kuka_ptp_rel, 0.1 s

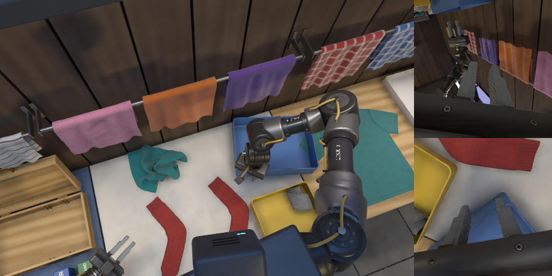R joints 76 43 -112 117 -65 -20 29, 379 -274 147, -4 4 -100, 75 66 0, 38. L joints -21 23 14 101 -71 27 161, 317 211 189, 42 -91 0, 83 39 39, 19. Torso joints 880. Camera 111 17 1284, 38 -17 -91, -39 -92 0

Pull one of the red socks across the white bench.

R: PTP_REL {A1 -0.15, A2 -1.75, A3 0.12, A4 -0.91, A5 -0.04, A6 -0.09, A7 3.69}
R: GRIP(34.6)
